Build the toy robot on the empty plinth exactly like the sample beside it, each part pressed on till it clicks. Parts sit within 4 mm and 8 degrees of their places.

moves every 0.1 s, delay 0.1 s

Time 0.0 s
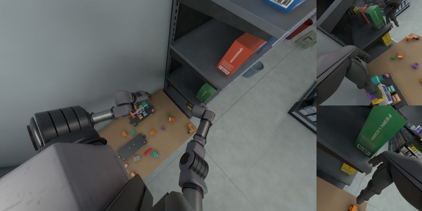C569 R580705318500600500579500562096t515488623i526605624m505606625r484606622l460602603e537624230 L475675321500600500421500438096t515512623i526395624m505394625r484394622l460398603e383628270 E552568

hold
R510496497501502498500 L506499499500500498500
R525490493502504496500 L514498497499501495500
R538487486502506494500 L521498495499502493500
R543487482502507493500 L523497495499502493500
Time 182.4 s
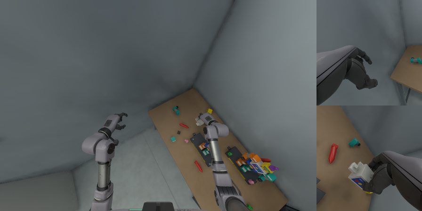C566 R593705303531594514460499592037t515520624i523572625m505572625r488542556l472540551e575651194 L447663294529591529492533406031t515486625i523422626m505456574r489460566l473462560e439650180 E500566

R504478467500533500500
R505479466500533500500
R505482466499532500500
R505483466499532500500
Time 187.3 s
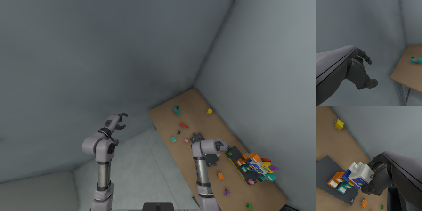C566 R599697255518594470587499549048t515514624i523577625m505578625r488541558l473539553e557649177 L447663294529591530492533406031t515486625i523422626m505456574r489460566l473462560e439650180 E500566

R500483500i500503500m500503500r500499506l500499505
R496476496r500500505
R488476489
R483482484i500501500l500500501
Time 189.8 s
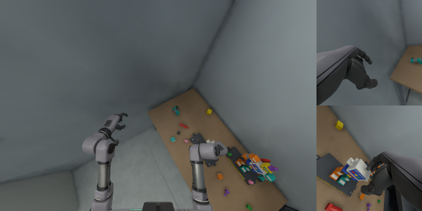C566 R593689250517594470587500549051t515513624i523577625m505581625r489540566l473538559e548648172 L447663294529591530492533406031t515486625i523422626m505456574r489460566l473462560e439650180 E500566

R495504495499500501500i501513502
R497499498499500501500
R501494500499500501500i501509500
R502491501i500504499
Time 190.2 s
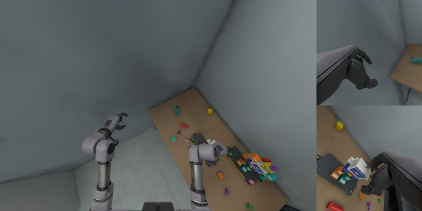C566 R592687249518594470587499549057t515513624i524589627m505581625r489540566l473538559e547647172 L447663294529591530492533406031t515486625i523422626m505456574r489460566l473462560e439650180 E500566

R501493500i500495499
Ri499492499
hold
hold
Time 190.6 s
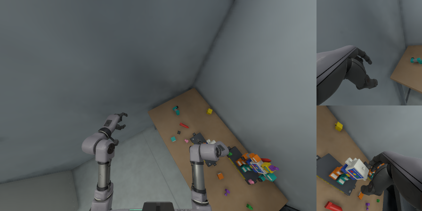C566 R592686249517594470587500549055t515512624i524583626m505581625r489540566l473538559e547647172 L447663294529591530492533406031t515486625i523422626m505456574r489460566l473462560e439650180 E500566

R499500500
hold
hold
hold
R494498507494490505500t500503500i500497500m500496500
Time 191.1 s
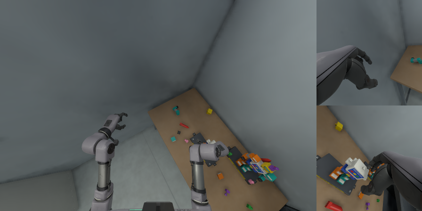C566 R592686249517594470587500549054t515512624i524582626m505581625r489540566l473538559e547647172 L447663294529591530492533406031t515486625i523422626m505456574r489460566l473462560e439650180 E500566

R487497513488480511500t500505500i500495500m500495500
R483499517487475513500t500501500i500499500m500499500
R483504515488475513500t501515498i499493499m500493498r500500499l500500499
R482508514488474514500t500501500i500498500m500499500r500499500l500500501
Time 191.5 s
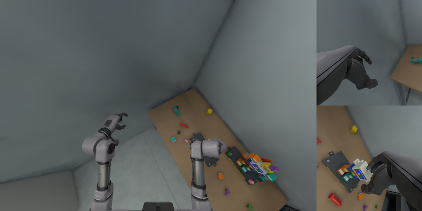C566 R586685254514591460569520569047t515516624i523578626m505578625r489540566l473538559e547650179 L447663294529591530492533406031t515486625i523422626m505456574r489460566l473462560e439650180 E500566

R483509515490474513500t500506500i500496500m500496500l500499500
R482510516492473513500t500495501i500502500m500502501r500500501l500500501
R481512515493473513500i500501500
R482513515494472513500
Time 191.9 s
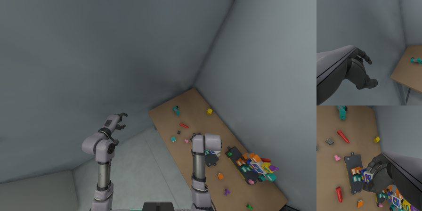C566 R579689260514587453533541585040t515520624i523575625m505575625r489540566l473538559e549651186 L447663294529591530492533406031t515486625i523422626m505456574r489460566l473462560e439650180 E500566

R482514516496472513500
R481516516497472513500
R480517516499472513500
R480519517501472513500
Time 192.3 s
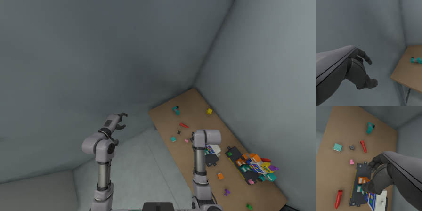C566 R571695267517587454489549587043t515518624i523576625m505576625r489540566l473538560e552653192 L447663294529591530492533406031t515486625i523422626m505456574r489460566l473462560e439650180 E500566

R481520518503472513500
R480522519505472513500
R480523519506472513500
R480525520508474513500
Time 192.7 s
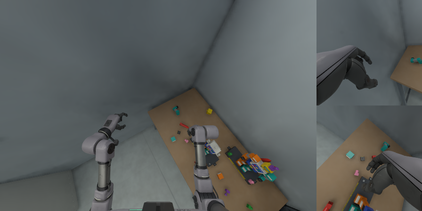C566 R563704275518592465447539576043t515518624i523576625m505576625r489540566l473538560e555653197 L447663294529591530492533406031t515486625i523422626m505456574r489460566l473462560e439650180 E500566

R479527522510474514500
R479530523513475514500
R480532523514476513500
R483536521514480511500
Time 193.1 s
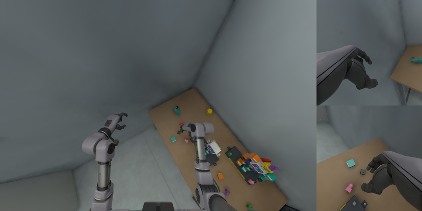C566 R554716285509598485417516554043t515518624i523576625m505576625r489540566l473538560e559653205 L447663294529591530492533406031t515486625i523422626m505456574r489460566l473462560e439650180 E500566

R485537518512484509500
R491530511508491505500
R497520504504496502500
R500510500
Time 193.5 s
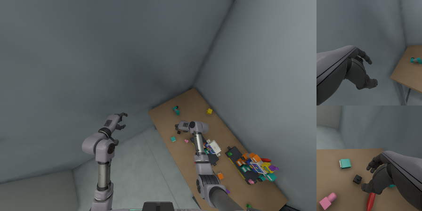C566 R548729292501600499407501538043t515518624i523576625m505576625r489540566l473538560e560653212 L447663294529591530492533406031t515486625i523422626m505456574r489460566l473462560e439650180 E500566

R500504500
hold
hold
hold
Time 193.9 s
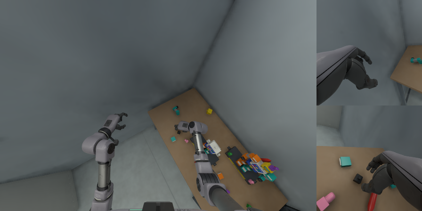C566 R548731292501600500407500537043t515518624i523576625m505576625r489540566l473538560e560653212 L447663294529591530492533406031t515486625i523422626m505456574r489460566l473462560e439650180 E500566

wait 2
R499513494
R497525490500501501500t500502500i500498500m500498500
R497527490t500505500i500495500m500495500
R498520496m500495500
